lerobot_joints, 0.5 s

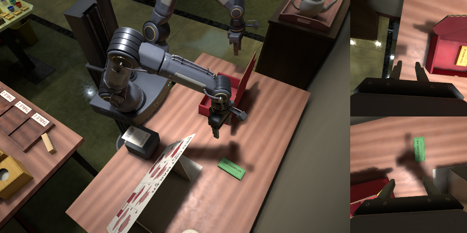R joints -16 33 -9 90 -20 53 33, 532 -173 179, 14 -1 -99, -25 -97 -3, 76. L joints -8 20 -24 104 -12 43 -10, 464 318 162, 17 -1 -99, -5 -100 0, 36. Torso joints 498. Base. Camera 593 -648 955, -28 49 -83, 91 40 -7
{"right_j1.pos": -15.9, "right_j2.pos": 33.1, "right_j3.pos": -9.2, "right_j4.pos": 90.2, "right_j5.pos": -20.4, "right_j6.pos": 53.3, "right_j7.pos": 33.2, "right_grip.pos": 69, "left_j1.pos": -8.2, "left_j2.pos": 20.5, "left_j3.pos": -24.2, "left_j4.pos": 104.3, "left_j5.pos": -11.8, "left_j6.pos": 42.8, "left_j7.pos": -10.3, "left_grip.pos": 33, "t1.pos": 497.8, "forward.pos": 0.0, "left.pos": 0.0, "turn_left.pos": 0.0}

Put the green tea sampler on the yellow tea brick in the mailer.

{"right_j1.pos": -15.9, "right_j2.pos": 33.1, "right_j3.pos": -9.2, "right_j4.pos": 90.2, "right_j5.pos": -20.4, "right_j6.pos": 53.3, "right_j7.pos": 33.1, "right_grip.pos": 69, "left_j1.pos": -8.2, "left_j2.pos": 20.5, "left_j3.pos": -24.2, "left_j4.pos": 104.3, "left_j5.pos": -11.8, "left_j6.pos": 42.8, "left_j7.pos": -10.3, "left_grip.pos": 33, "t1.pos": 497.8, "forward.pos": 11.0, "left.pos": 0.2, "turn_left.pos": 0.5}
